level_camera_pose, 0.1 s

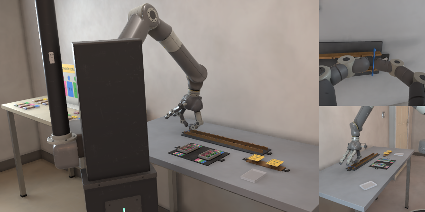R 117 531 1663, -16 97 15, -69 -22 69, 7, tips 0 -16 158, 30 124 157, 0 14 160, -30 124 157. Base. Camera 580, -1 24 97, 100 5 0
R529633666484597515431478569007t500500500i500500500m500500500r500500500 B500500500

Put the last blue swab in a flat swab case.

R531635672482597518431475568007t500501500
